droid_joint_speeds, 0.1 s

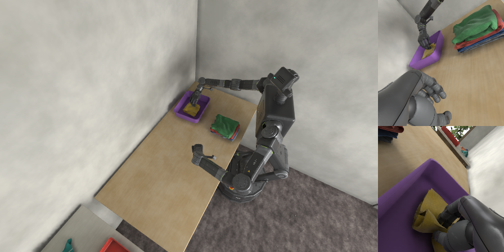R joints 50 30 -33 39 93 -74 -97, 574 -287 38, 16 16 -97, 20 96 19, 6, tips 16 40 124, 21 61 125, 4 60 126, -12 54 122, -27 55 109. L joints 55 66 -70 96 118 -52 -68, 420 251 122, 4 -17 -99, -21 96 -17, 24, tips 15 -27 125, 21 -66 125, 4 -67 125, -13 -67 121, -27 -69 109. Torso joints 347. Base. Camera 325 950 1383, 14 -58 -80, -97 -24 0

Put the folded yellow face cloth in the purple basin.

[0.01, -0.01, 0.00, -0.02, 0.00, 0.00, -0.01, 1.00, 0.000, 0.000, 0.000, 0.000, 0.000, 0.000, 0.000, 0.000, 0.000, 0.000, 0.000, 0.000, 0.000, 0.000, 0.000, 0.00, -0.01, 0.00, -0.01, 0.00, -0.01, 0.00, 0.75, 0.000, 0.000, 0.000, 0.000, 0.000, 0.000, 0.000, 0.000, 0.000, 0.000, 0.000, 0.000, 0.000, 0.000, 0.000, 0.000, 0.000, 0.000, 0.00]
